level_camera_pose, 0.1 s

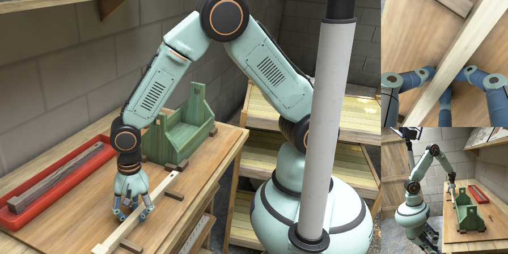R -127 641 649, 5 100 -4, -89 6 44, 27, tips 0 -23 147, 17 12 146, -17 11 146. Base. Camera 676, 2 48 87, 100 -4 0
R468660412505600496411506544027t500500500i500500500m500500500 B500500500

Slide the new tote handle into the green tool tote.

R468660412505600496411506544000t500522488i477484484m523484484
